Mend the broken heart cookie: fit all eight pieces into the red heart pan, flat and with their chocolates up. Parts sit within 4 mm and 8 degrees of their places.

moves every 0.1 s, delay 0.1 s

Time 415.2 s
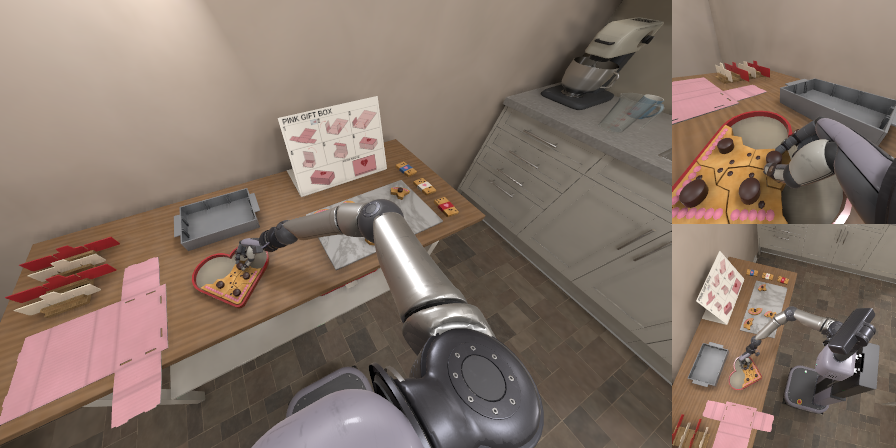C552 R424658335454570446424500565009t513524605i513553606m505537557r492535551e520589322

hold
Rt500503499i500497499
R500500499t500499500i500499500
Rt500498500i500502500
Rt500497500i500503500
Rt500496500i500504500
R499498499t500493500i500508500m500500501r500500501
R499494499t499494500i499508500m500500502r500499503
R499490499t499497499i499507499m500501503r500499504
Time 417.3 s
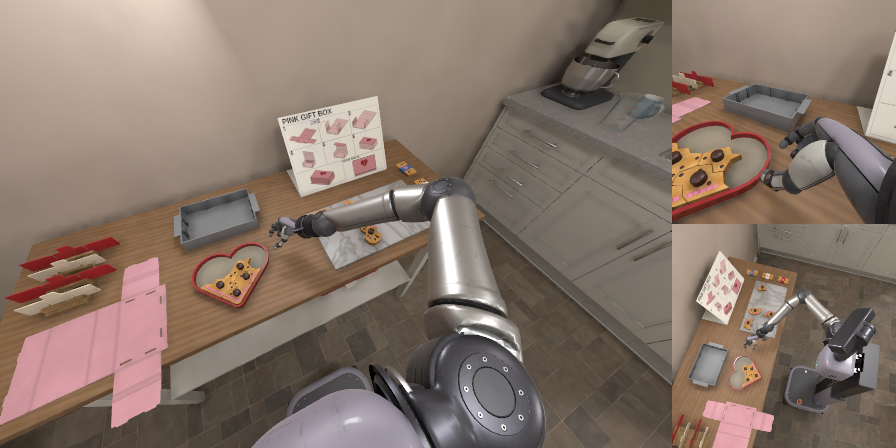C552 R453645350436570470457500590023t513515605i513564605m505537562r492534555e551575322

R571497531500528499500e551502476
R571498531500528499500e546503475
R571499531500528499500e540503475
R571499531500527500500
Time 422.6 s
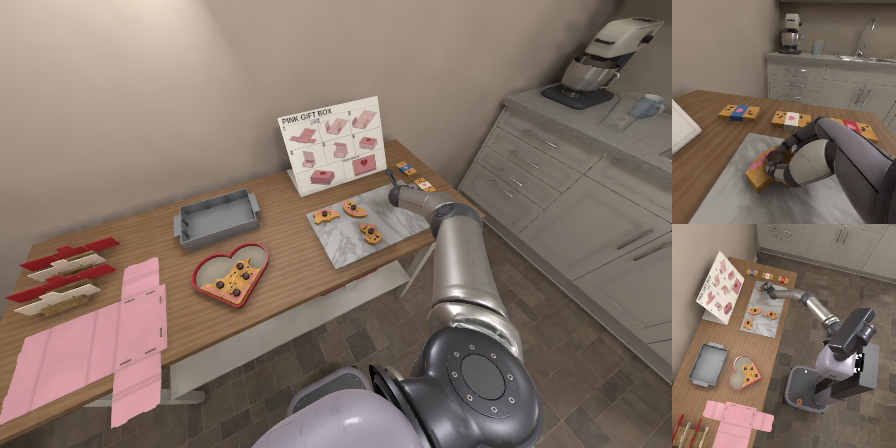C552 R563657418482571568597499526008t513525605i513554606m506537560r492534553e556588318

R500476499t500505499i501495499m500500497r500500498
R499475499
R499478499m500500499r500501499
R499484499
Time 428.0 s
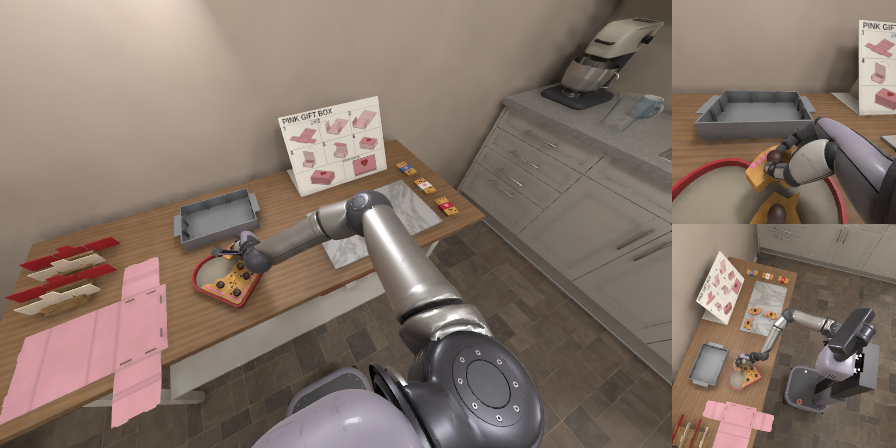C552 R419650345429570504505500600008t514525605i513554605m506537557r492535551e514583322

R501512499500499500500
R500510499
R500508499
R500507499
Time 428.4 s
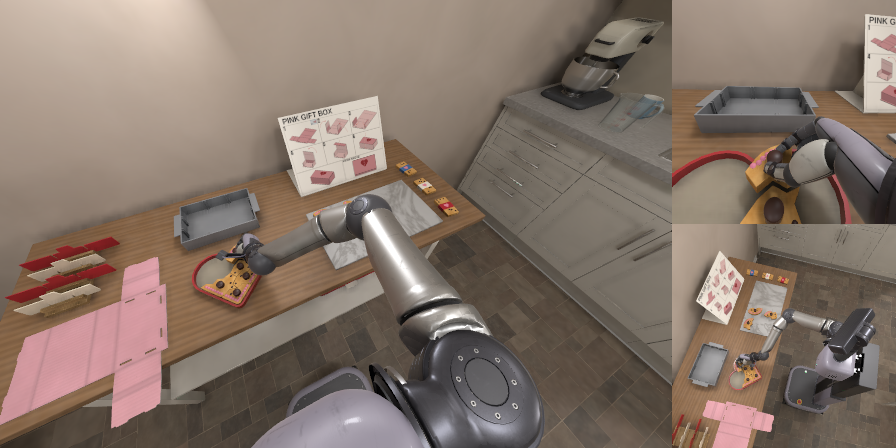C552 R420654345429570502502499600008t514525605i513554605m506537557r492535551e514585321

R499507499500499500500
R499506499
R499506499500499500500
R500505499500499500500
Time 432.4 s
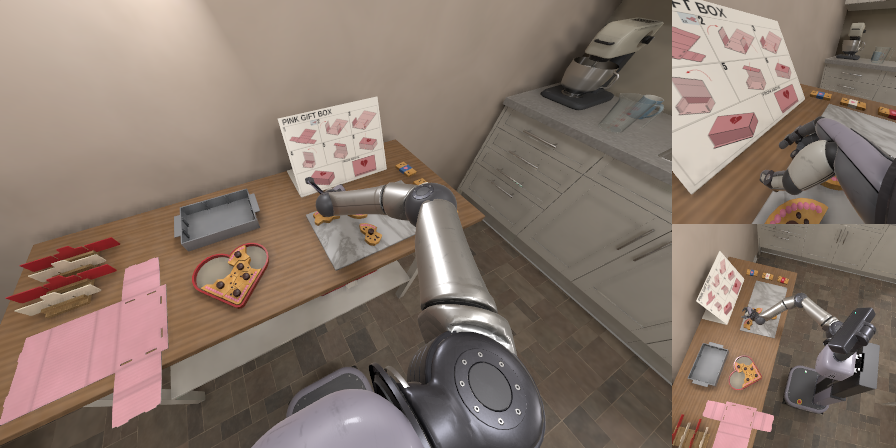C552 R491647402457571556580500560023t513515604i513564605m505537562r492534555e542580323

R505500503
hold
R500499499
hold
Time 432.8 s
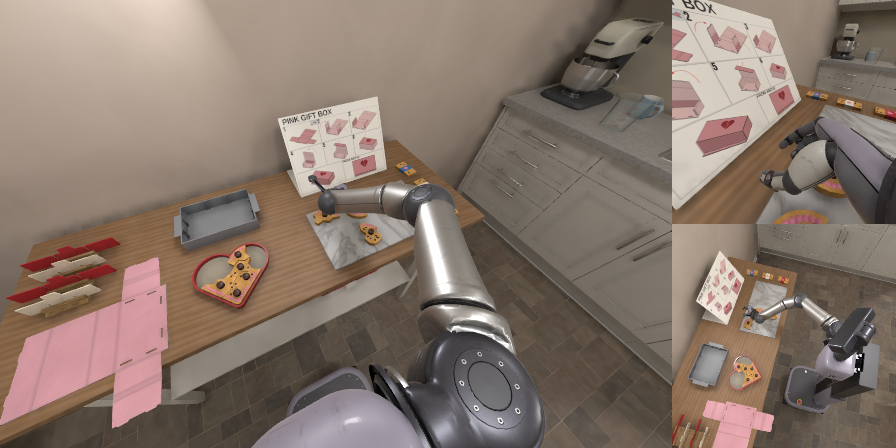C552 R494648405460571558582500557023t513515604i513564605m505537562r492534555e542580323

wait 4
R496500489
R493502478
R488506464
R486510455
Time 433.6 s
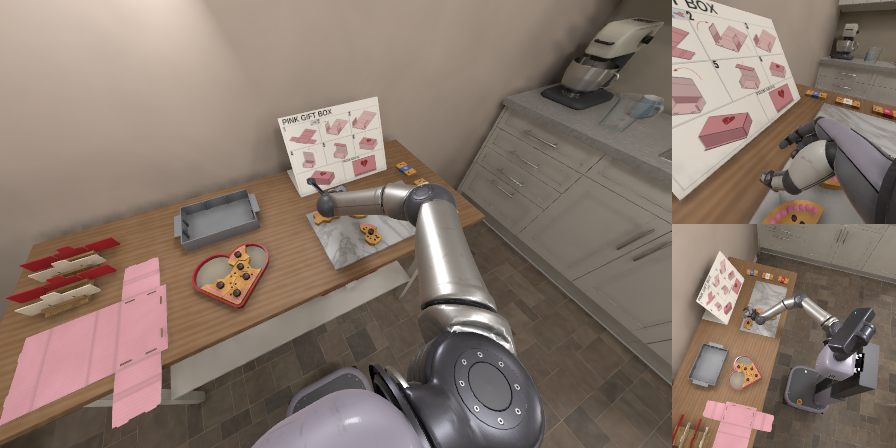C552 R493648401460571558582500558023t513515604i513564605m505537562r492534555e542580323

R486514456
R488518464t500504500i500496500
R492519477
R496518488t500503500i500497500
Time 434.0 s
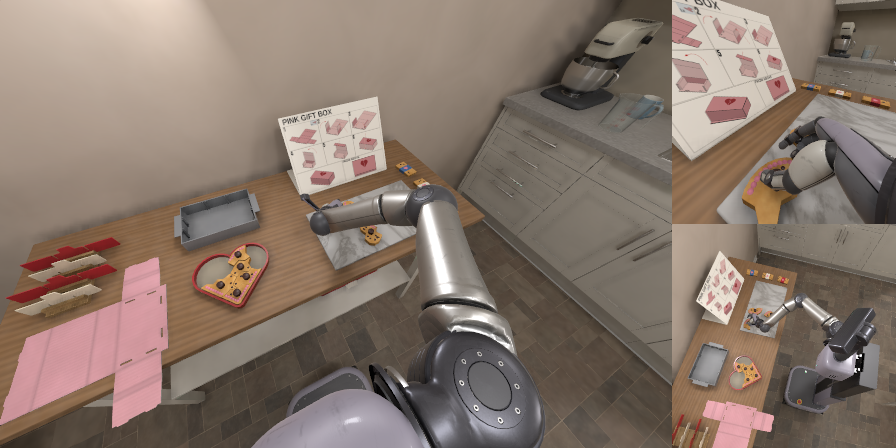C552 R489653389460571558582500557021t513516604i513562605m505537562r492534555e543581323

R498513495500500501500t500504499i500496499
R499509498t500503500i500497500m500500501
R499505499t500504500i500496500
R500503499
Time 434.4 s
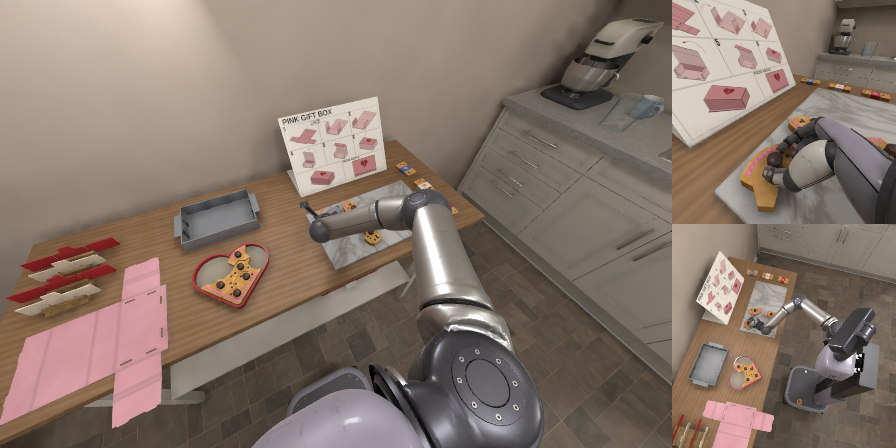C552 R489658387459571558582500557015t513520604i513559605m505536562r492534555e541583323

Rt500504500i500496500
Rt500504500i500496500
Ri500496500
Rt499499500i500495500
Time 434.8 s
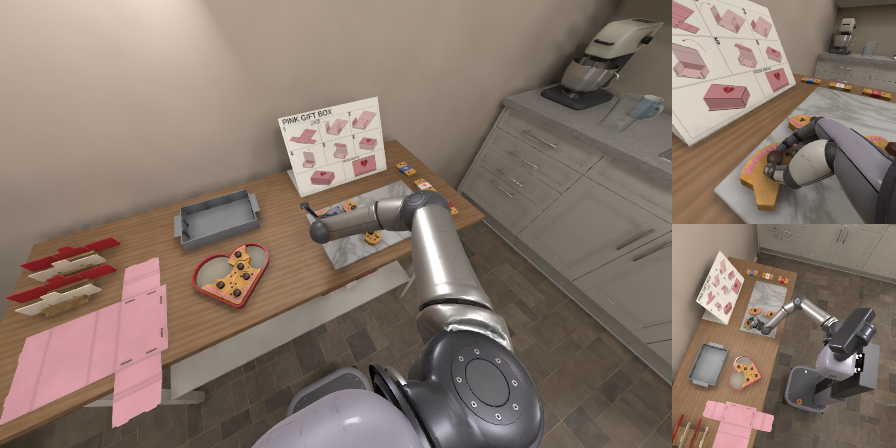C552 R489658387459571558582501557010t513523604i513555605m505536563r492534555e541584323

Rt499502499i500498499
Rt500507498i501494498m500500498r500500499
R499497499t500509498i501494498m500500497r500500497
R499494499e503500500
R499487499t500505499i500496499m500500497e505497500
R499481499t500503499i500497499r500500498
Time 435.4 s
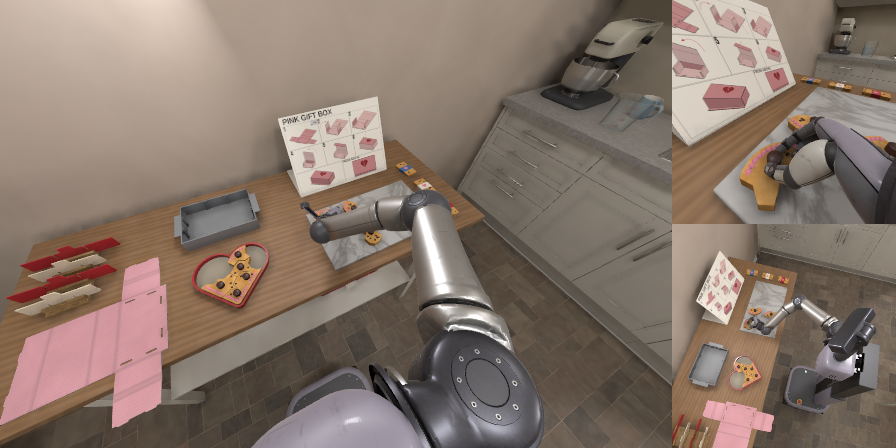C552 R489658387459571558582501557008t513524604i513553605m505537560r492534553e542584323

R499476499m500500497r500501498
R499475499
R500479499
R499484499
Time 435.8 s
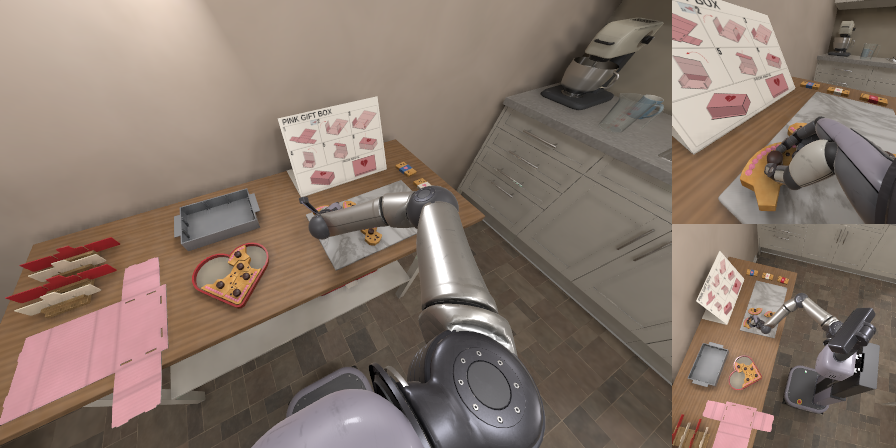C552 R489653387459571558582501557009t513524604i513554605m505537557r492534551e544581323

R499490499t501505499i500496499
R499494499t501506499i501495499
Rt501507499i501494499m500501499r500500499
Ri501493498m500501498r500501498
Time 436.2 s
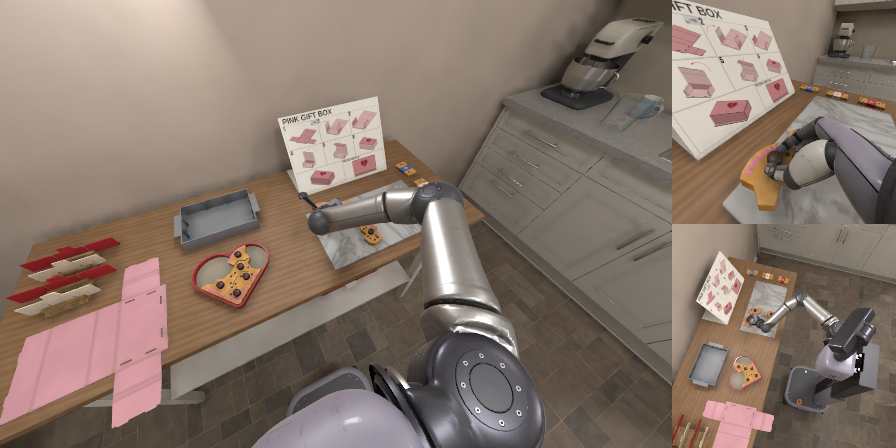C552 R488648387459571558582501557009t513524604i513554605m505537557r492535550e545579323

Rt501507498i501492498
Rt501508498m500500498
R496498496501498499500r500500499
R489497492502494499500
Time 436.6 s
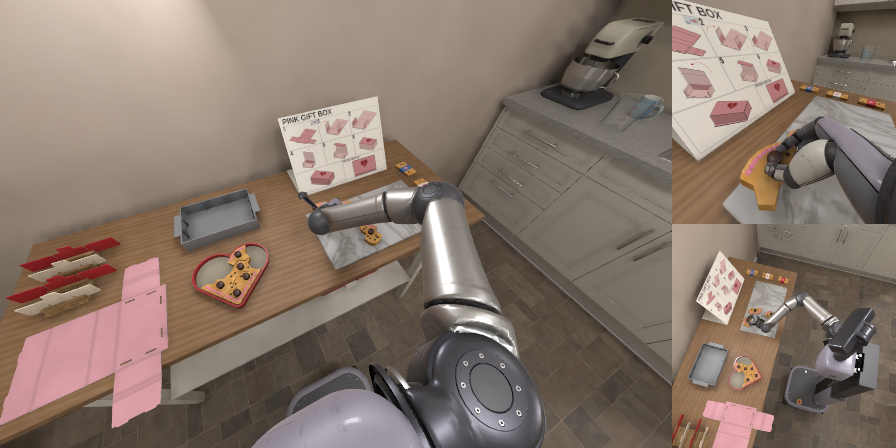C552 R488648387459571558582501557008t513525604i513553605m505538554r492536548e545578323

R477496485503488499500
R465494478504481500500
R454494471505475500500
R446494465506471501500e494500501
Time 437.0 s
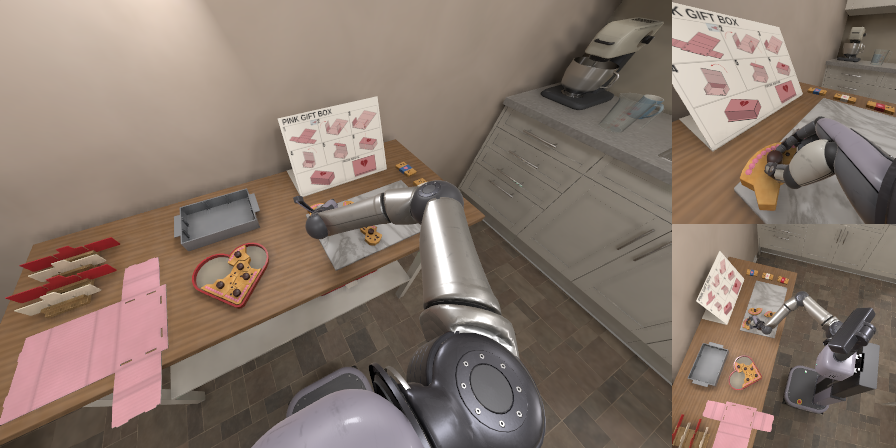C552 R483647383454570555576498565008t513525604i513553605m505537554r492536548e544578323

R441494462506468501500e491501501
R438495460506466501500e488501502
R437495460505465502500e485500501
R436496460504465502500e483501501
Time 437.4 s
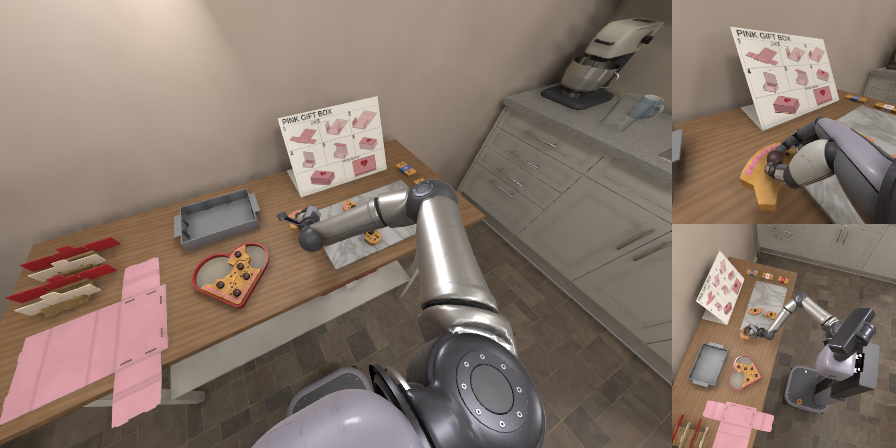C552 R465645372437566541550494586008t513525604i513553605m505537554r492536548e541577324

R436497460502465501500e480501501
R435498460501465501500
R435499461500465500500
R434499461499465499500
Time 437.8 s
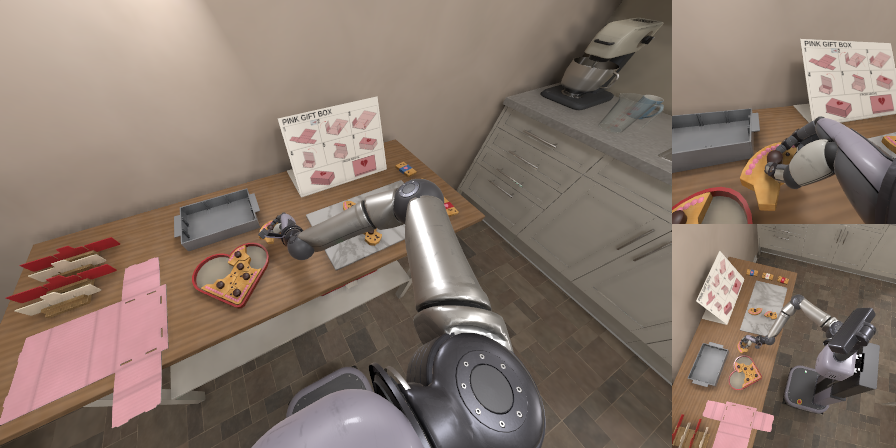C552 R447644361426564520519491598008t513525604i513553605m505537554r492536548e535578324

R434500462498465498500
R433500462498465497500
R433501462498465496500
R433503462498465495500
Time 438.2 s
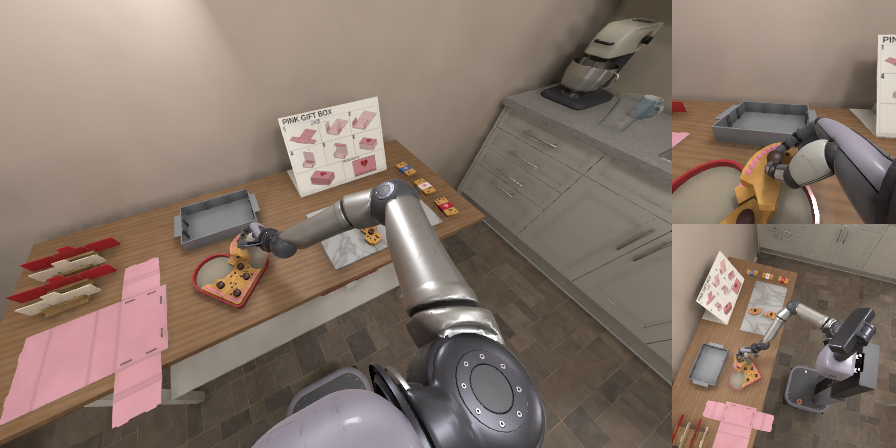C552 R423645346425565487476493597008t513525604i513553605m505537554r492536548e523578324

R438505464498468495500
R447507468498472495500
R460509476498478496500
R474509484499485497500
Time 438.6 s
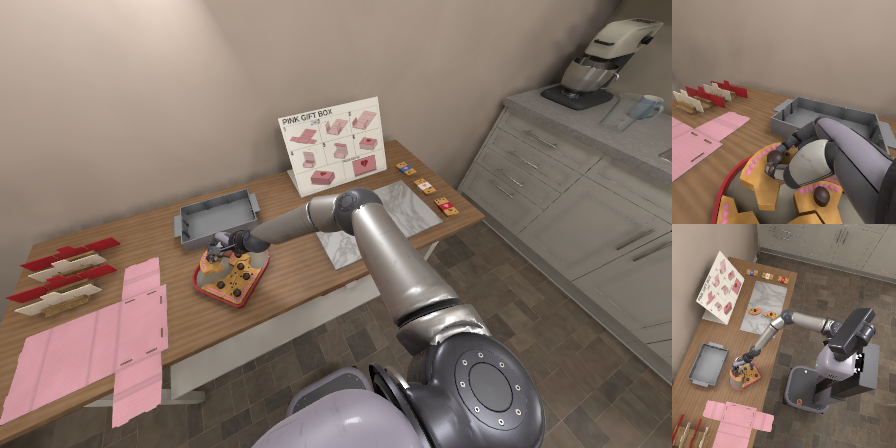C552 R404647334439568460443497582008t513525604i513553605m505537554r492536548e507580319

R486508491500491498500
hold
hold
R499500499
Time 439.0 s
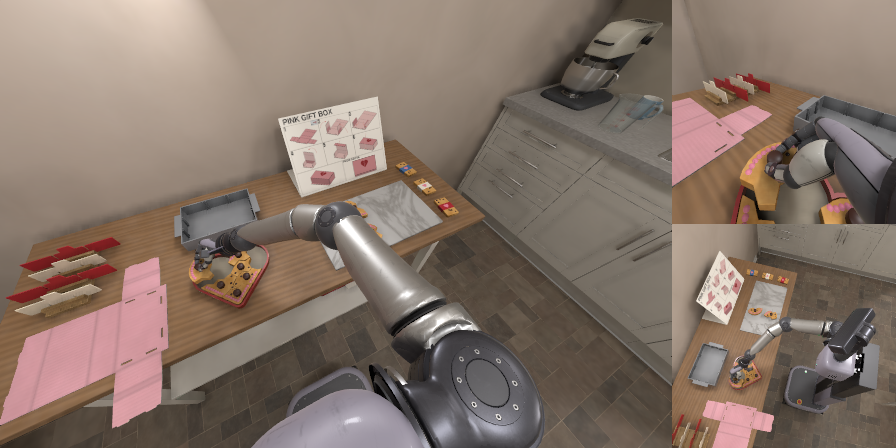C552 R398650330447570452432500574008t513525604i513553605m505537554r492536548e500584316

hold
hold
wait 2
R500502499
R500505499500501500500
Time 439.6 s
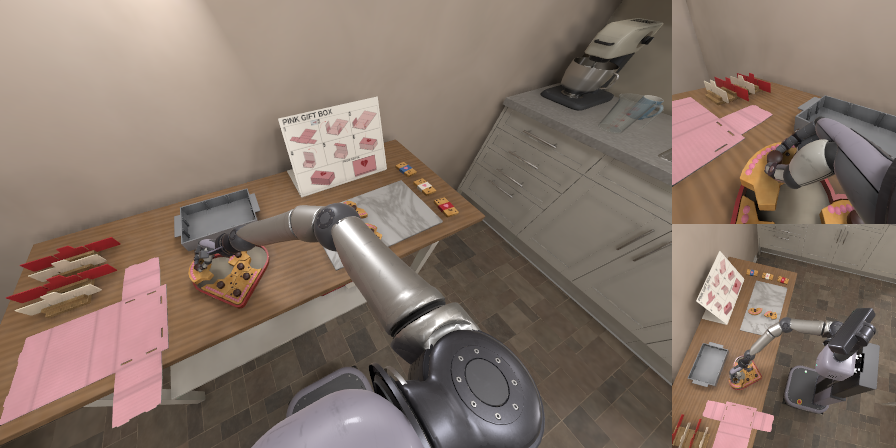C552 R397650330447570452432500573008t513525604i513553605m505537554r492536548e499585315

R500510499
R500512499
R500512499
R500510499
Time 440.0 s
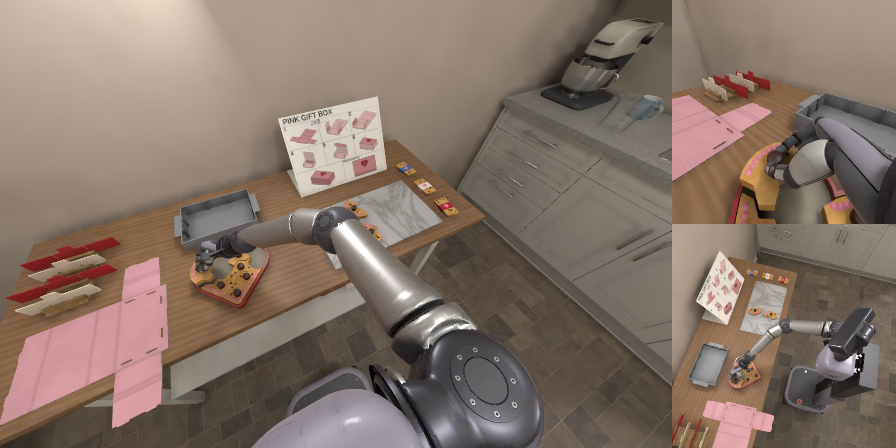C552 R397653330447570452433500574008t513525604i513553605m505537554r492536548e499587315

R500508499
R500507499
R500507498
R500506498500499500500
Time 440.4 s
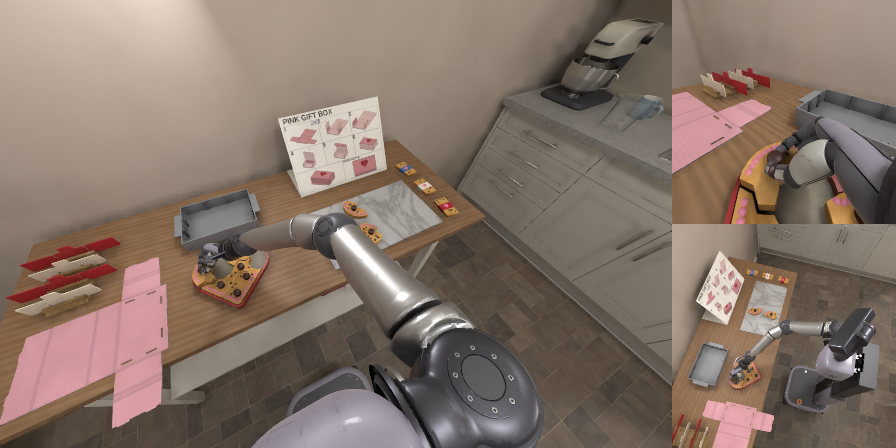C552 R397656330447570452433500574008t513525604i513553605m505537554r492536548e499590314

R500505499
R500505498500498500500
R500504498t502507498
hold
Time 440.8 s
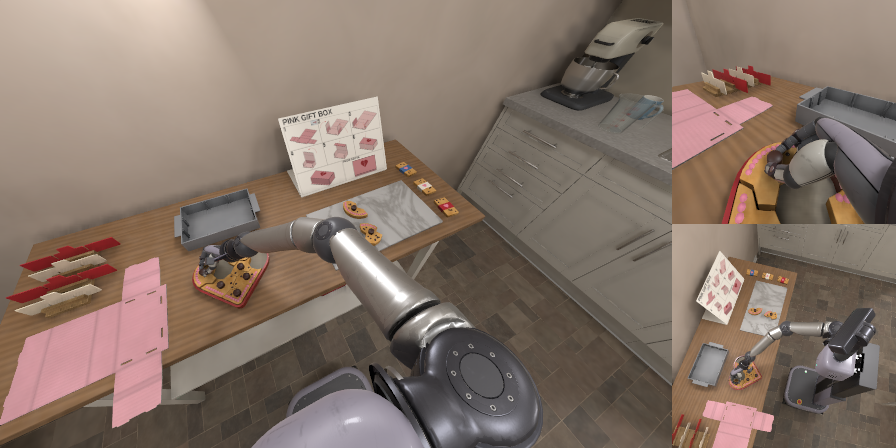C552 R397658330447570451432500573008t513525604i513553605m505537554r492536548e498592313

R500501499
hold
hold
hold
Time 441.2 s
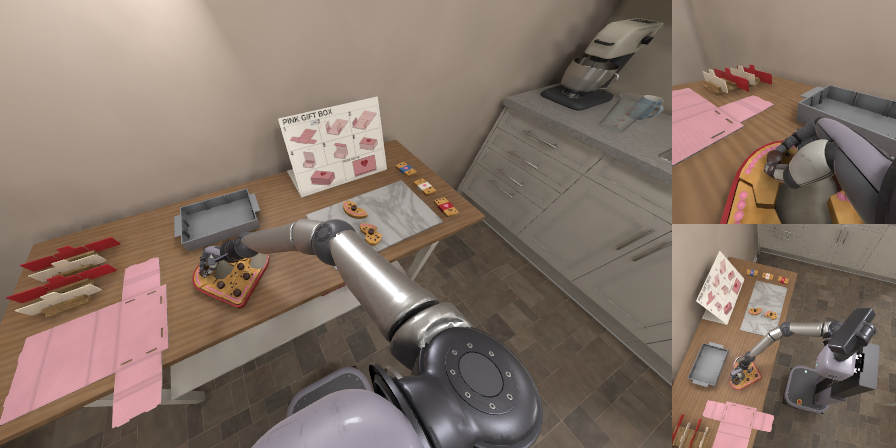C552 R397659330448570451431500573008t514525604i513553605m505537554r492536548e498593313

R500500499t501505499i501494499
Rt500502500i500498500
R500501499t500499500i500501500
R500500499t500498500i500502500
R500499499t500497500i500503500
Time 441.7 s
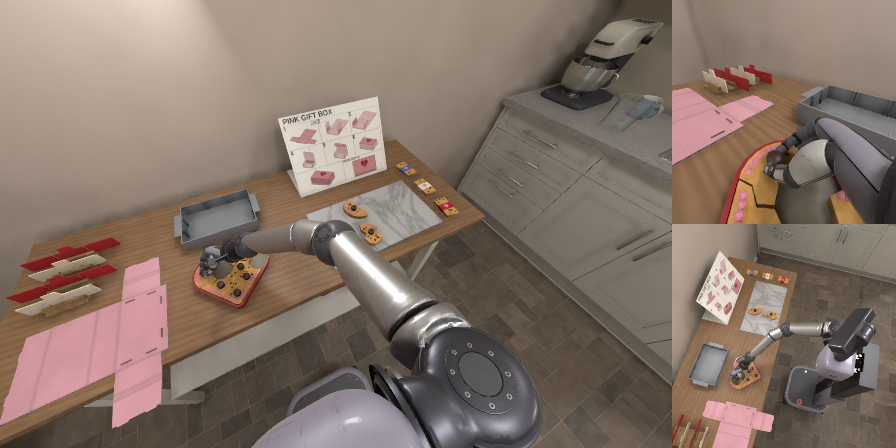C552 R397659330448570451431500573010t514524605i513554606m505537554r492536548e498594312

R500497499t500496500i500505500
R500494499t500496500i500506500m500500502r500499503
R500490499m500499506r500498505
R500485499t499498500m500499506r500498505
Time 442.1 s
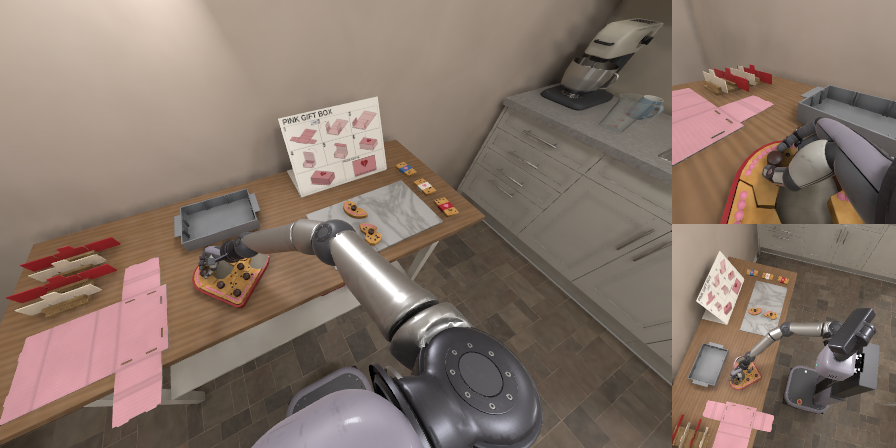C552 R397659330448570451431500573016t513520604i513559606m505537554r492535548e498593313

R502480500t499496500i499503500m500500505r500499504
R508476503500503500500t499496500m500500503r500500503
R518475507500506500500i500502500
R535477513500511500500m500500502
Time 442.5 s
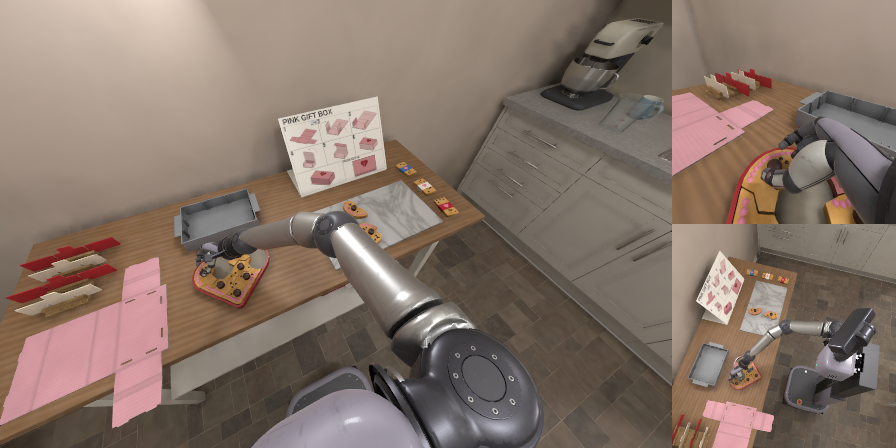C552 R398654330448570451431500573020t513517604i513563606m505537560r492533554e499588315

R550480519500514500500
R563484524500516500500
R570488527500518500500
R574491528500518499500
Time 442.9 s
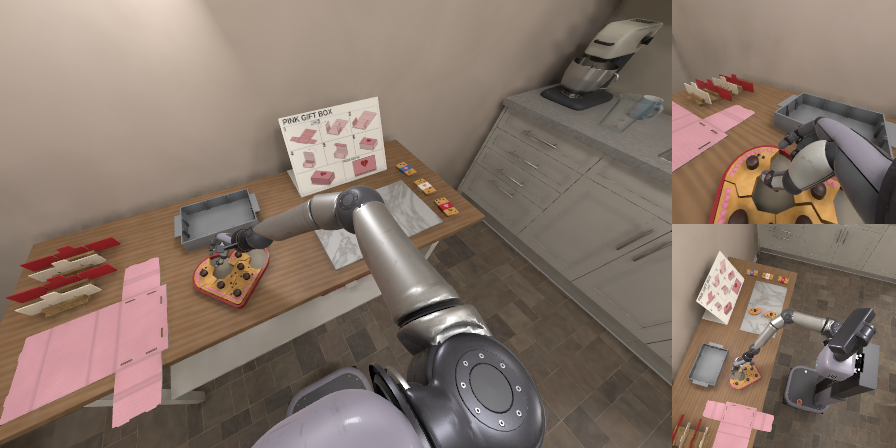C552 R408648334442570458440500580023t513515604i513564606m505536562r492534555e512578321

R575494529500519499500
R576495529500519499500
R576497529500519500500
R576498529500519500500
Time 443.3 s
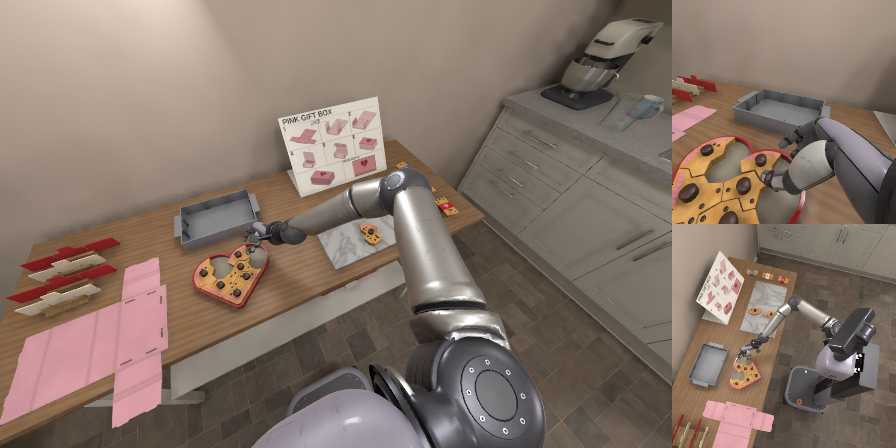C552 R434645346435570472461500592023t513515604i513564606m505536562r492534555e531571324

R575499529500519500500e561498489
R575500529500519499500e558500486
R574500529500519500500e555501483
R575500529500519500500e550501481
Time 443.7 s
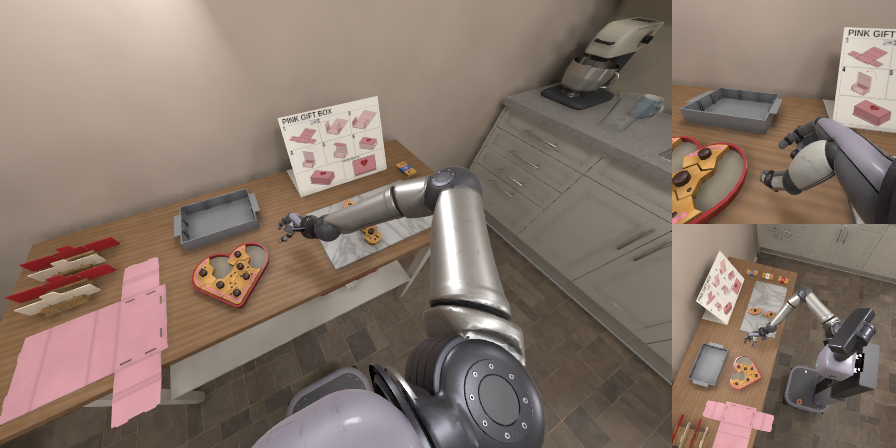C552 R458644356430570486481500598023t513515604i513564606m505536562r492534555e550570322

R575501529500519500500e547501479
R575501530500519499500e544503477
R575502530500520499500e539503477
R574502530500520499500
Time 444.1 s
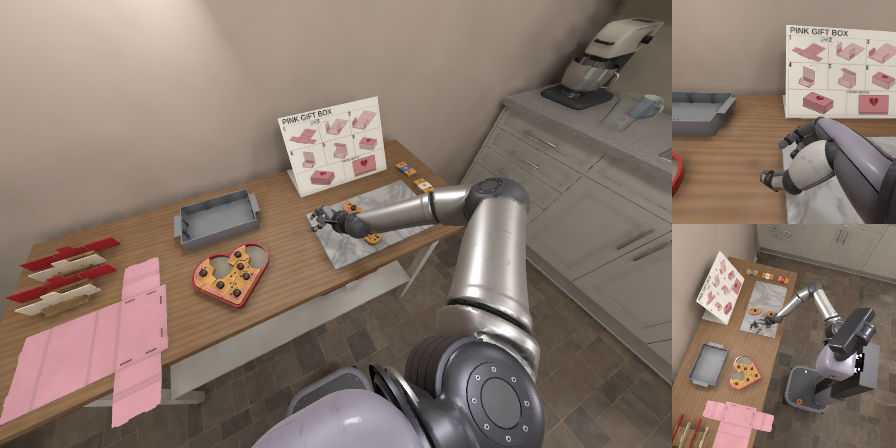C552 R482645366429570501502500600023t513515604i513564606m505536562r492534555e566570315

R574503529500520500500
R574503530500519500500
R573505529500519500500
R565504526500517500500
